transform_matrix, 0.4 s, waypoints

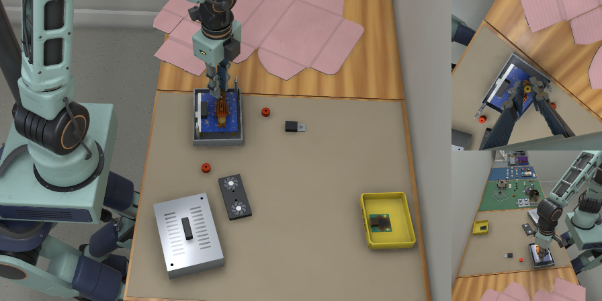R 337 223 70, 0 0 -100, 58 82 0, 15. Base. Camera 417 -712 1176, -4 56 -82, 100 6 -1
matrix: -0.816 0.578 0.004 0.337 0.578 0.816 -0.001 0.223 -0.004 0.001 -1.000 0.070; gripper: 0.015
base: 0.000 0.000 0.000

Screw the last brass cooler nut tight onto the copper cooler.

matrix: -0.816 0.579 0.004 0.337 0.579 0.816 -0.002 0.223 -0.005 0.001 -1.000 0.068; gripper: 0.000
